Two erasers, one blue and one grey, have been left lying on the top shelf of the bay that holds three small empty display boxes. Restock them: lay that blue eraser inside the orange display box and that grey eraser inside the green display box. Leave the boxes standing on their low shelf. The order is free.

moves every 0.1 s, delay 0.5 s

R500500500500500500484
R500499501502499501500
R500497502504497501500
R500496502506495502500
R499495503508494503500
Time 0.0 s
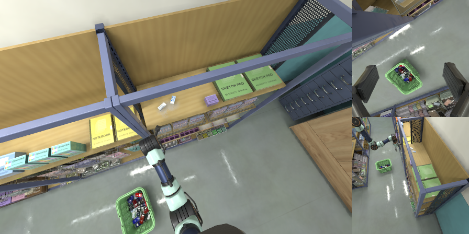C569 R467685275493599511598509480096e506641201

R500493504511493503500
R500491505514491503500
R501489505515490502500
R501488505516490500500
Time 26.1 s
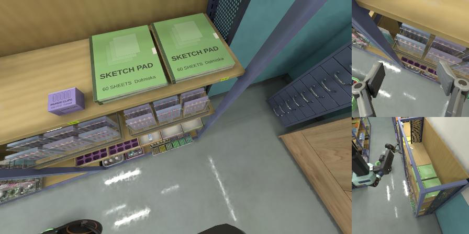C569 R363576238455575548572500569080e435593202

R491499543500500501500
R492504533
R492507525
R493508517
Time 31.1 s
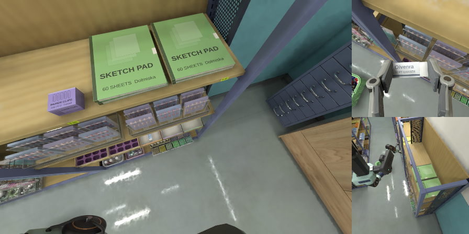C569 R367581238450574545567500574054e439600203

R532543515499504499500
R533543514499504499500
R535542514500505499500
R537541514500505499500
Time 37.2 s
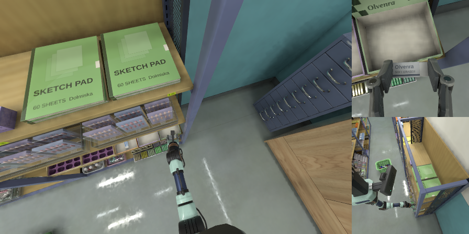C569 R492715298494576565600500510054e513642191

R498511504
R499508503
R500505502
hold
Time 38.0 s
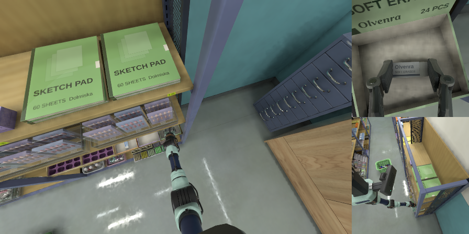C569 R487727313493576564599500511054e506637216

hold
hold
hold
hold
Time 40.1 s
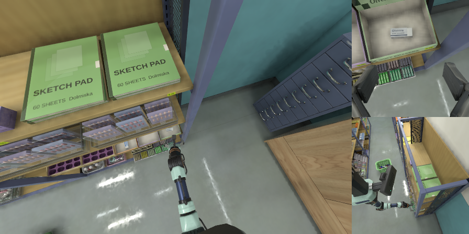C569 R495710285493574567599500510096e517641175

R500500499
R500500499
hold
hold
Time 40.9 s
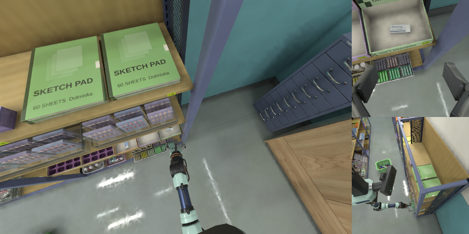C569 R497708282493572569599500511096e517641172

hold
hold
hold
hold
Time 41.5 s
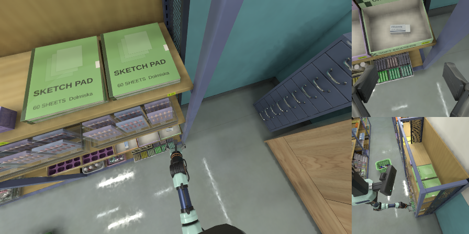C569 R497708282493572569599500511096e517641172

done
